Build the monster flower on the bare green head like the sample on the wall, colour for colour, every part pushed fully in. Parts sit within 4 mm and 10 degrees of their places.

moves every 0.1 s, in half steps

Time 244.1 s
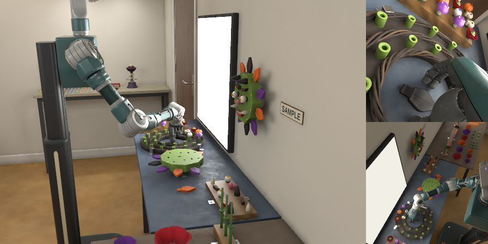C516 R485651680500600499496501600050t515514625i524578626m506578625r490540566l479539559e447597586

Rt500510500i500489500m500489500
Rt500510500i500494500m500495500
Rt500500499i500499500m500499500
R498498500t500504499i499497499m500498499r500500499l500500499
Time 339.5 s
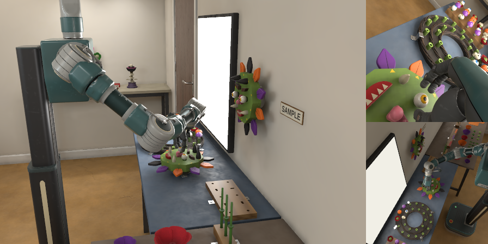C516 R497629603499600499456500590035t515522624i524572625m506572625r490540562l478540556e477583510

R498452492500504500500m501501500r500501503l500500502
R500442474500514500500r500500502
R502438452500524500500r500500502
R504438424500536498500l500500502
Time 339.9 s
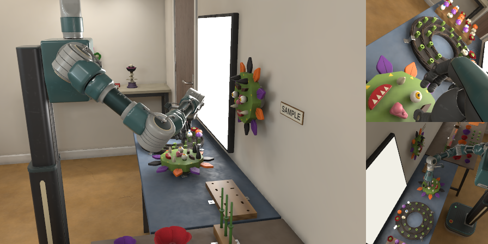C516 R497617596499600500468500595036t515521624i524572625m507572625r490540565l478540558e477580502

R506438404498546498500
R504444396498552500500
R504452400500550500500
R504466418500542500500
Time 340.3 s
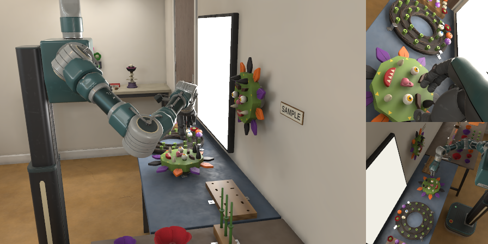C516 R499605574500600500504500600036t515521624i524572625m507572625r490540566l478540559e470574479

R502480438500532500500l501499500
R500490468498518500500
R500496490498506500500
R498500502
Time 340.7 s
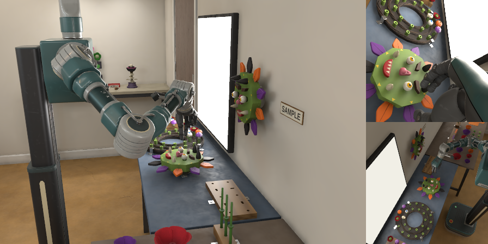C516 R500604567500600500516500599036t515521624i524572625m507572625r490540566l479539559e466572471

hold
R496500502
hold
hold
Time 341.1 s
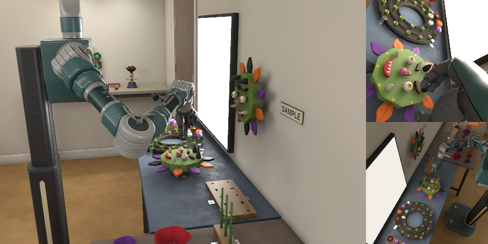C516 R499604567500600499516501599036t515521624i524572625m507572625r490540566l479539559e466572471

hold
hold
hold
hold
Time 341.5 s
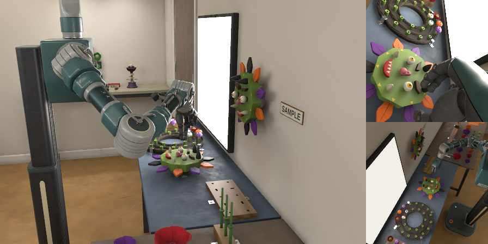C516 R499604567500600499516501599036t515521624i524572625m507572625r490540566l479539559e466572471

done
